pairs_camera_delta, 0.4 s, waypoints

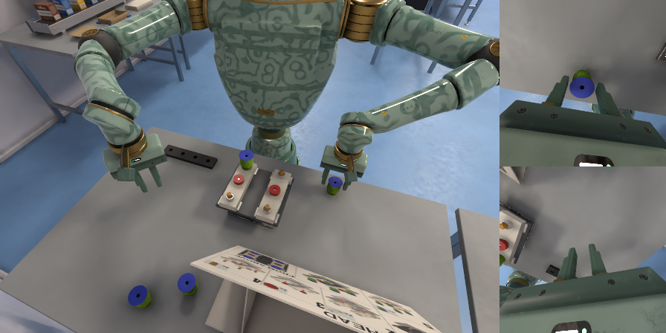R -235 41 602, 3 66 75, -89 35 -28, 24. L 254 48 756, 1 65 76, -93 -27 25, 52. Base. Camera 655, -3 -65 -76

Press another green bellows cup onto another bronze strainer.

R: position x=+0 y=+0 z=+0 rotation rx=-0.1 ry=+0.0 rz=+0.0 | L: position x=+0 y=+0 z=+0 rotation rx=-0.2 ry=+0.2 rz=-0.1 grip=-24
